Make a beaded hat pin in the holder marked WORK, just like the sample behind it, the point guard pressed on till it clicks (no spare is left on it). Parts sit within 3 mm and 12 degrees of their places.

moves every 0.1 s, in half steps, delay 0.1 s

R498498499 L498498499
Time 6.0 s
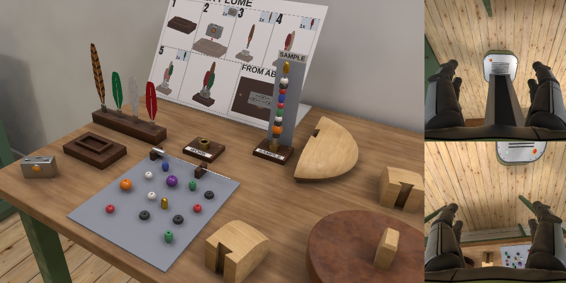C532 R452570272500600500420500561126t518426647i518574647m482574647r482426647e400535222 L387570319500600500580500439126t518574647i518426647m482426647r482574647e325533281

B504498505
B513492518
B526486534
B539480549
B547476559
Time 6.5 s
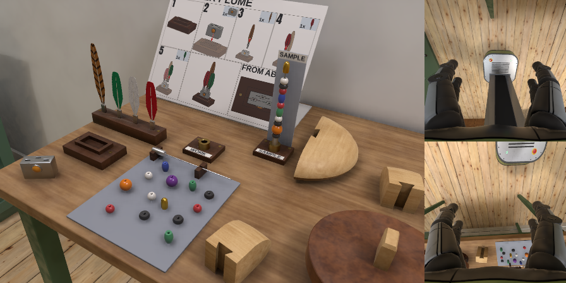C532 R455569282501600500416500555126t518426647i518574647m482574647r482426647e407535227 L387569324501600500584500445126t518574647i518426647m482426647r482574647e328532283

B551474564
B552474565
B547476560
B539480550
B527486536
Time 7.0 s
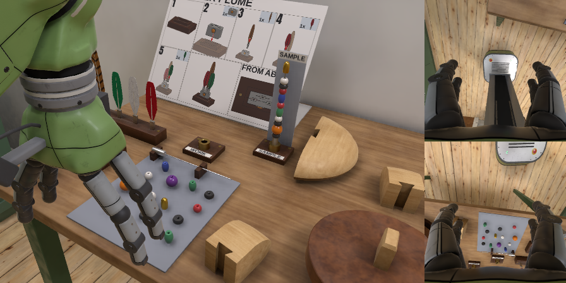C532 R469571322499600499406500534126t518426647i518574647m482574647r482426647e432535256 L393570348499600499594500466126t518574647i518426647m482426647r482574647e342532292

B514493519
L493498492
hold
hold
hold
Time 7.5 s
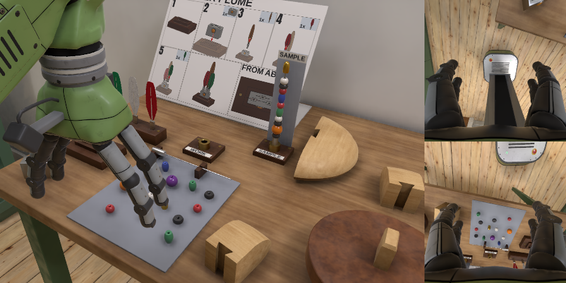C532 R468570330500600500404500529126t518426647i518574647m482574647r482426647e437535265 L391570351500600500596500471126t518574647i518426647m482426647r482574647e345533295

hold
hold
hold
hold
hold
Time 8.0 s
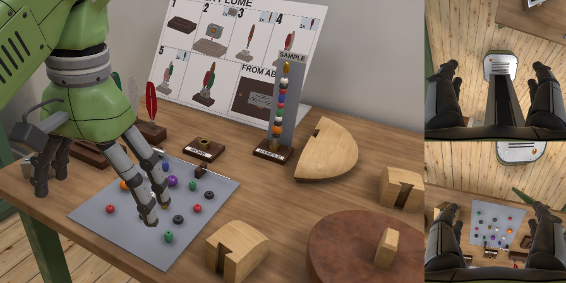C532 R469570330500600500404500530126t518426647i518574647m482574647r482426647e437535265 L392570352500600500596500470126t518574647i518426647m482426647r482574647e346533295

R502500513502488501500t500503500i500497500m500497500r500503500
R509502533503476502500t500508500i500493500m500493500r500507500e512496528
R511504545502468504500t500512500i500488500m500488500r500512500e516490532
R511504548504464505500t500511500i500489500m500489500r500511500
R511506548505464503500t500508500i500489500m500489500r500511500
